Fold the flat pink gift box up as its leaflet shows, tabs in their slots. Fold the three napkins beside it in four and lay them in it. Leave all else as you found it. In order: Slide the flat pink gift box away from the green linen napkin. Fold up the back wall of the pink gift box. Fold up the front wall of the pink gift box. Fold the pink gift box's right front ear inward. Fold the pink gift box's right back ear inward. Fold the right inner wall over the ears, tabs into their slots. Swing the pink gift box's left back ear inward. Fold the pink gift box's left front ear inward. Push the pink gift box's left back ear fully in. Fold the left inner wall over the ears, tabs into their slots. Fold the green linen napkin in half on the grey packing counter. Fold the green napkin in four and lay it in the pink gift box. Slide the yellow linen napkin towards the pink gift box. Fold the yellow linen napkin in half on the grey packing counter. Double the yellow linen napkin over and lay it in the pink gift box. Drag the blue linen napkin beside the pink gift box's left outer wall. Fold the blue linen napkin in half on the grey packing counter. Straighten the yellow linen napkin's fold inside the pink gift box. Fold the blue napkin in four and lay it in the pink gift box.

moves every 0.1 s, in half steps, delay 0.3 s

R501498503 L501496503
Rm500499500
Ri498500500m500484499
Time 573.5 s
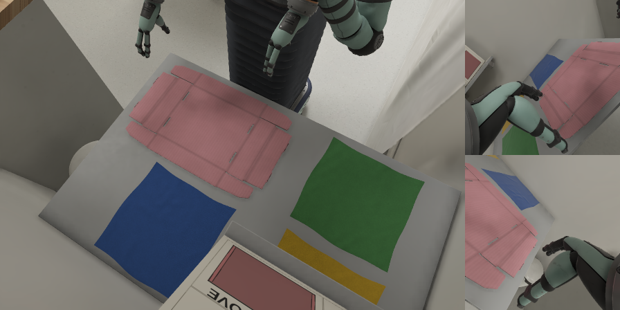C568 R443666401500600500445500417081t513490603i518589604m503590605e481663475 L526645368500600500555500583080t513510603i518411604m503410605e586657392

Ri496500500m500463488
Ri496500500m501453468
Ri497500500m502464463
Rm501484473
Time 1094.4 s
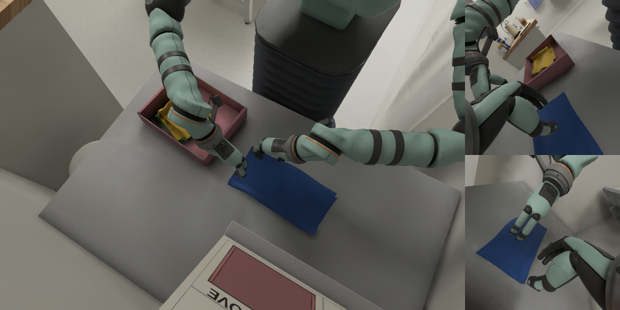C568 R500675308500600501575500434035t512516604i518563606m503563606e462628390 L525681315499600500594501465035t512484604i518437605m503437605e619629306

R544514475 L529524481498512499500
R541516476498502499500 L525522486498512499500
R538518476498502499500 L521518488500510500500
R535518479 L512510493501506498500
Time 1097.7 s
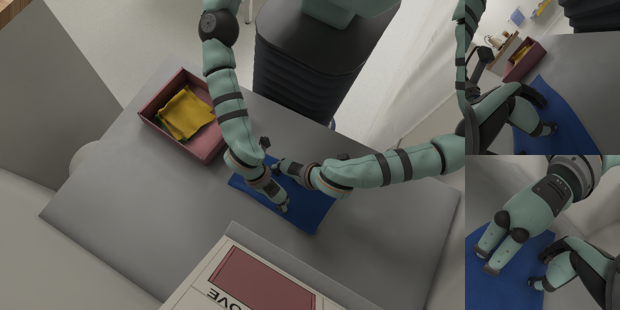C568 R524696292500600500573500431035t512515604i518563605m503563605e491627373 L535696308500600500585500448035t512485604i518437605m503437605e621633309

Rt501515497i499491498m500495499 Lt502486498i500509499m500504499
Rt502520495i499488497m500494498 Lt502481496i499512498m500506499
R500500504t501514497i500491498m500495499 Lt501486497m500506499
Rt500504500i500497500m500497500 Lt500495499i500504499
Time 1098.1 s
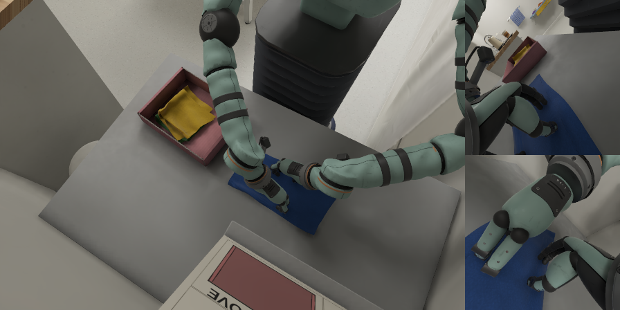C568 R524696292500600500573500431031t513518604i518561605m504562605e492627373 L535696309500600500585500448031t512482604i518439605m503438605e621633309

Rt499498502m500498501 Lt500501501
Rt499495502i500501501 Lt499506502i500497501m500498501
Rm500499501 Lt499510503i500494502m500497502
Rt500496501i500502501m500500501 Li500495502m500498502
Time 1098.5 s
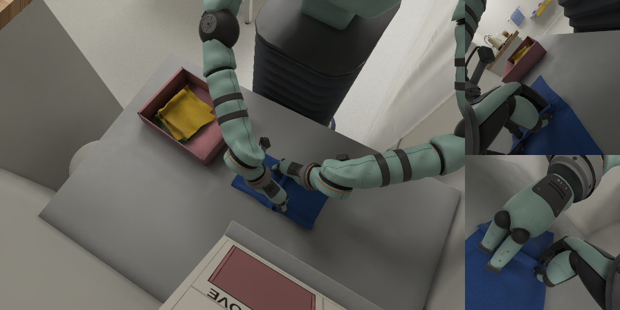C568 R524696292500600500573500431009t514532602i517552603m504556603e491627373 L534696308500600500585500448009t514468602i517448603m503445603e621633310

Rt500495501i500503501m500501501 Lt499508502i501495502
Rt500495501m500500501 Lt500503501i500499501m500501501
Rt500501500i500501500 Lt500497500i500501500m500501500
Rt500508498i500497499m500498499 Lt501489497i500505498m500503499
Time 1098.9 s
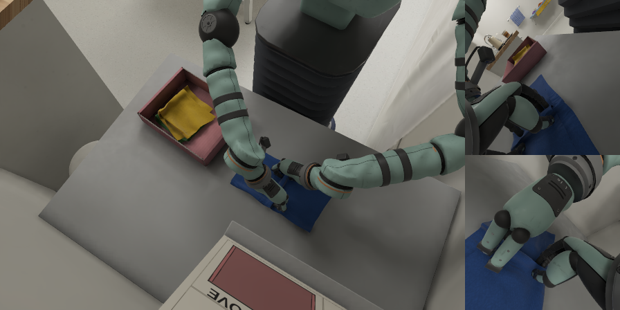C568 R524696292500600500573500431013t513528603i517553604m504555604e491627373 L535696309500600500585500448018t513475604i517445605m503444605e621633309

Rt501514496i500492498m500497499 Lt502484495i500508497m500504498
Rt501513496m500497499 Li500508498m500504499
Rt501510497i500494499m500497500 Lt501489496i500507498m500503499
Ri500495499m500497500
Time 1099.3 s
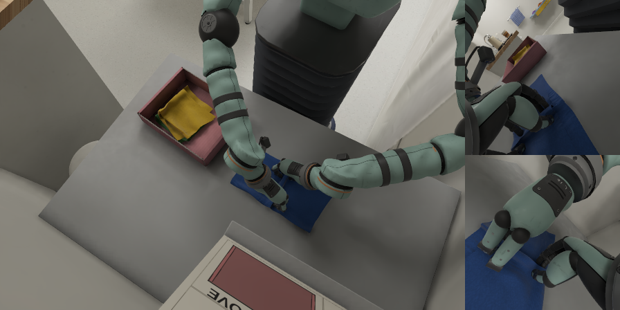C568 R524696292500600500573500431006t513533602i517550603m504553604e491627373 L535696308500600500585500448007t513468602i518449603m503447604e621633309

Rt501508497i500494498 Li499506498m500503499
Ri499493498m500497499 Lt501492497i499506498m500503500
Rt501509497m500497499
Ri499492497 Lt502491497i500507498m500503500
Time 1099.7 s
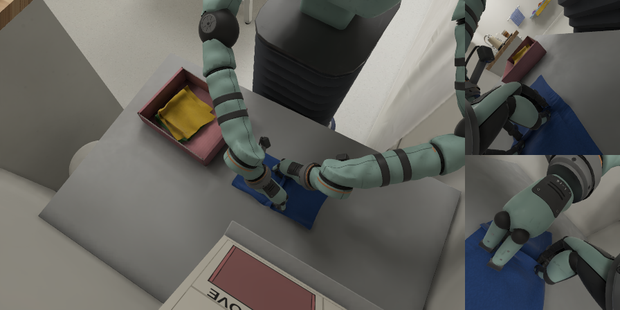C568 R524696292500600500573500431000t513537601i517548604m504550604e491627373 L535696308500600500585500448001t513463601i517451603m503449604e621633309

Rt501510496m500496499
Li500508498m500504499
Ri500491497 Lt502490496
Li500509497
Lt502489496m501504499
hold
Rt501511496m500496499
Li499509497
R498498504 L501500503m500505498
R499492502i500490496m500495498 L501494503t502489495
R499484502t501511495 L501488503
R498478504e481486497 L501480503t502488495i499510496
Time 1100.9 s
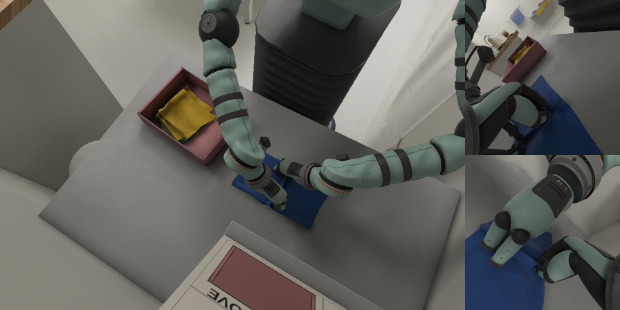C568 R524696292500600500573500431000t513537602i517549604m504549604e491627373 L535696308500600500585500448000t513463602i518451604m504450604e621633309

R499476506e479482497 L500476504
R500472504e484486497 L498474504
R500472504 L498472504
R500472504 L501472503
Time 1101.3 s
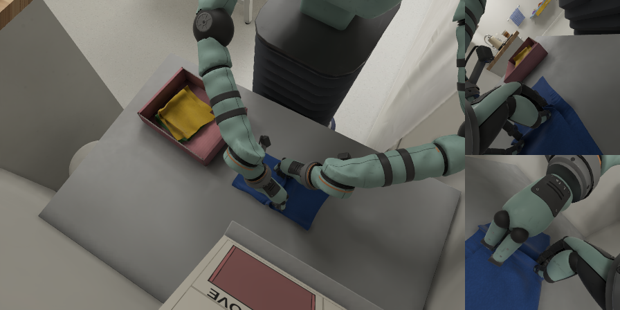C568 R524693292500600500573500431000t514537602i518549604m503549604e487624373 L535693308500600500585500448000t513463602i518451604m504451604e622631308

R498468504 L501470503
R498466504 L498468504
R497468505 L498466504
R497466505 L497466505
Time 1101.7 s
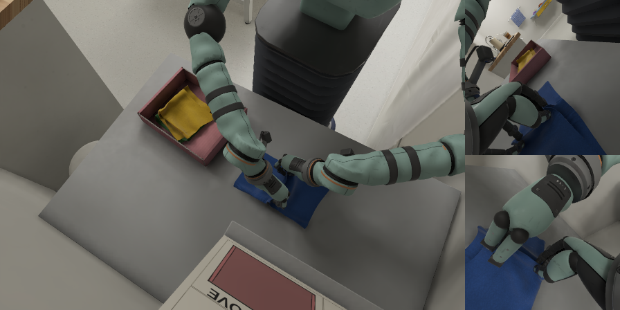C568 R524687292500600500573500431000t514537602i518549604m503549604e483622373 L535687308500600500585500448000t513463602i518451604m504451604e623628307

R497464505 L497466505
R498464508 L497466505
R496464507 L496464507
R496464509 L496462509
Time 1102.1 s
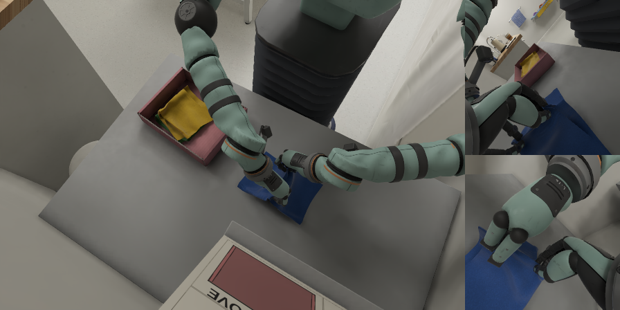C568 R524680293500600500573500431000t514537602i518549604m503549604e479619373 L534680309500600500585500448000t513463602i518451604m504451604e623624305

R493464510 L495464511
R494464513 L494466513
R493464514 L491466513
R490468515 L490466515
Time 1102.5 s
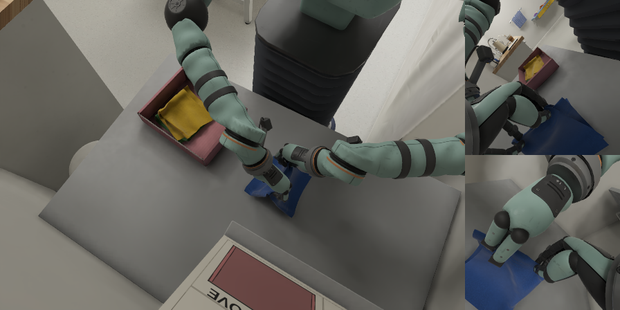C568 R523672294500600500573500431000t514537602i518549604m503549604e474615374 L533673310500600500585500448000t513463602i518451604m504451604e624620303

R490472515 L490470515
R489472517 L490474515
R489474517 L490476515
R489478517 L489476519
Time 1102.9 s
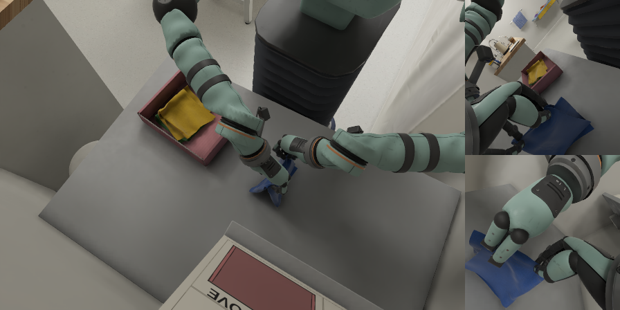C568 R521666297500600500573500431000t514537602i518549604m503549604e469611375 L531666313500600500585500448000t513463602i518451604m504451604e622617301

R487480518 L488480521
R486480520 L488482521
R486482520 L486482520
R489484519 L487484518
